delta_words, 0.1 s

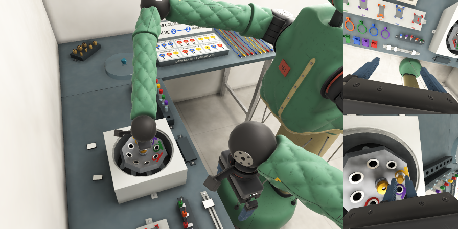R -113 816 633, -15 87 46, -28 -49 83, 22. L 161 597 294, 0 100 0, -31 0 95, 110. Base. Camera 947, 1 73 69, 100 -2 0

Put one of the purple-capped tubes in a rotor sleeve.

R right 1 up 3 near 2 B500500500
